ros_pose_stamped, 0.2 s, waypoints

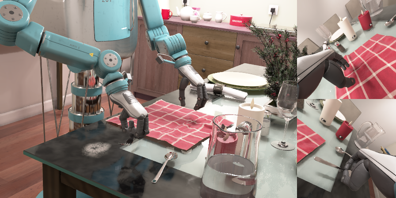R 461 -287 45, 0 0 -100, 99 -13 0, 0, tips 16 37 107, 20 51 108, 6 44 69. L 443 58 61, 0 -10 -100, -100 -1 0, 39, tips 15 -20 124, 21 -74 126, 4 -74 125. Base. Camera 1064 -1104 490, -54 79 -30, 81 58 6
right_pose: {position: {x: 0.4609, y: -0.2872, z: 0.0454}, orientation: {x: 0.753, y: 0.658, z: 0.000, w: 0.001}}
right_gripper: {position: 0.0000}
right_thumb: {thumb_x: 0.0159, thumb_y: 0.0370, thumb_z: 0.1067}
right_index: {index_x: 0.0198, index_y: 0.0515, index_z: 0.1081}
right_middle: {middle_x: 0.0062, middle_y: 0.0440, middle_z: 0.0691}
left_pose: {position: {x: 0.4434, y: 0.0583, z: 0.0614}, orientation: {x: 0.708, y: -0.704, z: 0.036, w: 0.034}}
left_gripper: {position: 0.0385}
left_thumb: {thumb_x: 0.0149, thumb_y: -0.0202, thumb_z: 0.1244}
left_index: {index_x: 0.0210, index_y: -0.0738, index_z: 0.1256}
left_middle: {middle_x: 0.0044, middle_y: -0.0737, middle_z: 0.1254}
base: {forward: 0.0000, left: 0.0000, turn_left: 0.000}

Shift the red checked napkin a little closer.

right_pose: {position: {x: 0.4446, y: -0.2550, z: 0.0554}, orientation: {x: 0.753, y: 0.658, z: 0.000, w: 0.001}}
right_gripper: {position: 0.0004}
right_thumb: {thumb_x: 0.0193, thumb_y: 0.0401, thumb_z: 0.1055}
right_index: {index_x: 0.0199, index_y: 0.0479, index_z: 0.1058}
right_middle: {middle_x: 0.0062, middle_y: 0.0440, middle_z: 0.0692}
left_pose: {position: {x: 0.4186, y: 0.0922, z: 0.0764}, orientation: {x: 0.709, y: -0.705, z: 0.025, w: 0.027}}
left_gripper: {position: 0.0376}
left_thumb: {thumb_x: 0.0147, thumb_y: -0.0206, thumb_z: 0.1244}
left_index: {index_x: 0.0210, index_y: -0.0733, index_z: 0.1256}
left_middle: {middle_x: 0.0044, middle_y: -0.0730, middle_z: 0.1255}
base: {forward: 0.0000, left: -0.0002, turn_left: 0.000}
